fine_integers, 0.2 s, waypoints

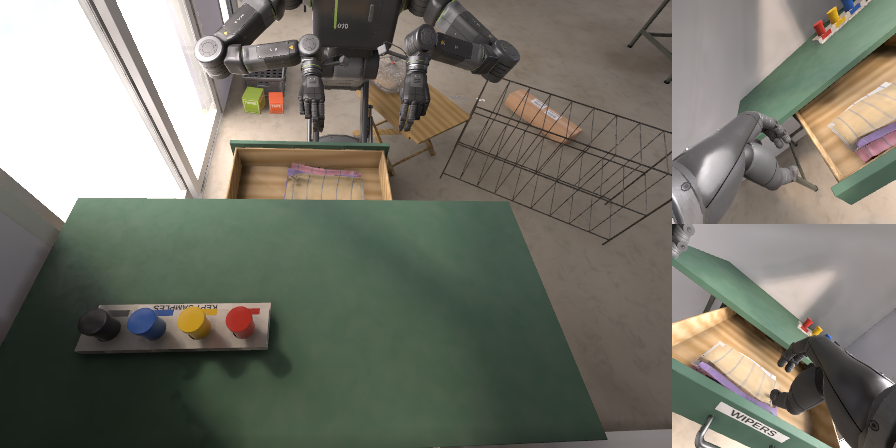R 436 -123 873, 40 2 -91, 91 3 41, 36, tips 15 22 124, 23 73 125, 6 72 125, -10 40 66, -22 39 60. L 463 133 912, 20 -3 -98, -98 8 -20, 36, tips 15 -21 125, 24 -72 125, 6 -72 125, -10 -40 66, -21 -39 60. Base. Camera 1238 -128 1529, -55 7 -83, 3 100 6
43638,-12258,87341,19620,20320,4379,3566,1479,2164,12427,2334,7264,12548,592,7195,12503,-965,3971,6644,-2169,3919,5954,46313,13280,91225,-20353,22071,-2419,3571,1505,-2120,12461,2353,-7203,12545,620,-7179,12492,-985,-4020,6610,-2123,-3891,5960,0,0,0

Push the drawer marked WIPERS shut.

43577,-12750,86442,18978,19170,5549,3618,1468,2111,12468,2331,7269,12546,589,7200,12500,-965,3971,6649,-2155,3920,5965,46305,13282,91227,-20355,22071,-2417,3607,1519,-2127,12463,2335,-7296,12567,617,-7185,12489,-987,-4028,6618,-2069,-3908,5932,25,-6,1
